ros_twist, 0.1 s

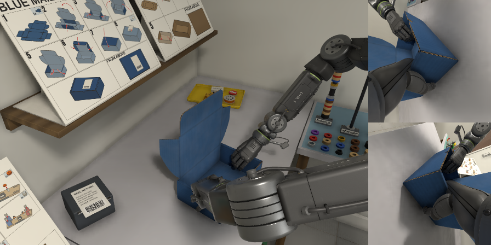R 528 -86 780, 39 -3 -92, 8 100 0, 7, tips 12 31 103, 17 49 104, 3 51 105, -11 51 102, -23 50 92. L 546 164 778, 40 13 -91, -10 99 9, 9, tips 12 -35 103, 17 -54 105, 3 -60 105, -11 -57 103, -23 -64 92. Base. Camera 214 721 1507, 48 -69 -54, -82 -57 0

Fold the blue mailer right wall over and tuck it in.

right_twist: {linear: {x: 0.003, y: -0.001, z: 0.028}, angular: {x: 0.00, y: 0.00, z: 0.00}}
right_gripper: {position: 0.006}
right_thumb: {thumb_x: 0.000, thumb_y: -0.016, thumb_z: 0.001}
right_index: {index_x: 0.000, index_y: 0.015, index_z: 0.000}
right_middle: {middle_x: 0.000, middle_y: 0.000, middle_z: 0.000}
right_ring: {ring_x: 0.000, ring_y: 0.000, ring_z: 0.000}
right_little: {little_x: 0.000, little_y: 0.000, little_z: 0.000}
left_twist: {linear: {x: 0.006, y: -0.004, z: 0.013}, angular: {x: 0.00, y: 0.00, z: 0.00}}
left_gripper: {position: 0.010}
left_thumb: {thumb_x: -0.005, thumb_y: 0.020, thumb_z: 0.005}
left_index: {index_x: 0.000, index_y: 0.000, index_z: 0.000}
left_middle: {middle_x: 0.000, middle_y: 0.000, middle_z: 0.000}
left_ring: {ring_x: 0.000, ring_y: -0.011, ring_z: 0.000}
left_little: {little_x: 0.000, little_y: 0.000, little_z: 0.000}
cmd_vel: {linear: {x: 0.000, y: 0.000}, angular: {z: 0.00}}
